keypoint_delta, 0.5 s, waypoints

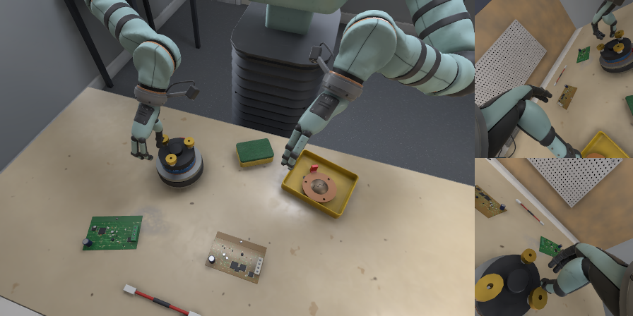R -187 489 363, 0 100 0, -47 0 -88, 23, tips 15 24 104, 18 60 105, 3 61 106. L 134 401 309, -1 100 -1, 63 1 77, 81, tips 13 16 100, 18 -95 101, 3 -95 102. Base. Camera 1353, 1 82 57, 100 -2 0

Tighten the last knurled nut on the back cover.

R498500520503500505497500495t497493500i500500500m500500500 L499500500499499497504500505t500500500i500499499m500500500 B500500500
